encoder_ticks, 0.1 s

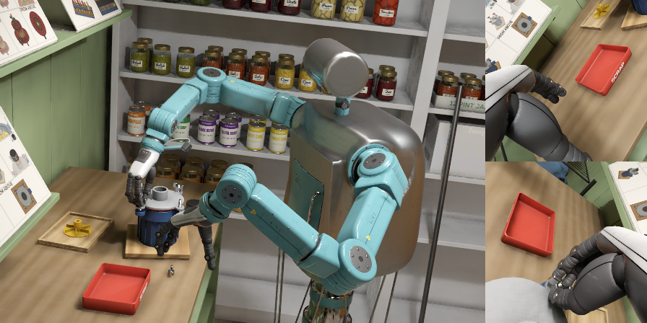R joints 108 43 -110 99 87 -42 17, 547 -147 1025, 0 0 -100, 75 66 -1, 10, tips 15 33 124, 24 58 125, 7 59 125. L joints 60 48 -26 95 77 -90 -15, 528 291 1090, 0 0 -100, -71 71 0, 96, tips 15 12 123, 21 -106 124, 4 -106 125. Torso joints 335. Base. Camera 861 1459 1760, -33 -88 -35, -94 31 9
3282,2541,799,3171,3038,1570,2245,10,15,33,124,24,58,125,7,59,125,2736,2593,1754,3134,2923,1025,1876,96,15,12,123,21,-106,124,4,-106,125,335,0,0,2048

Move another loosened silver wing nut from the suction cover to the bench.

3204,2538,905,3075,3238,1503,1847,0,16,48,119,23,52,123,6,53,122,2739,2593,1755,3134,2924,1023,1877,96,15,12,123,21,-106,124,4,-106,125,334,0,0,2048
